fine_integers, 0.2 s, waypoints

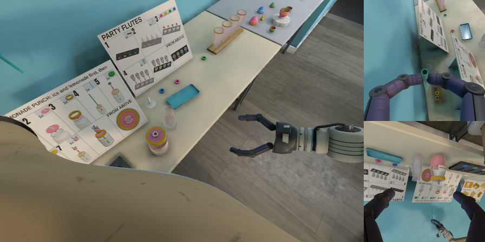R 323 -67 210, 0 87 -50, -100 0 0, 99, tips 0 -58 146, 0 57 146. L 225 618 438, 73 -15 -66, -42 -87 -27, 3, tips 0 11 130, 0 -8 130. Base. Camera 74 25 663, 44 17 -88, 37 -93 0
32338,-6727,20984,-15822,15844,9142,9859,0,-5802,14552,0,5717,14642,22485,61825,43840,-26944,7892,-12629,319,0,1140,12957,0,-839,13015,0,0,0

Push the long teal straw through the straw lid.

32352,-6711,20959,-15815,15833,9132,9903,0,-5795,14556,0,5722,14635,23062,56514,45681,-26882,9987,-13111,0,0,812,12795,0,-366,12732,6,-6,-4
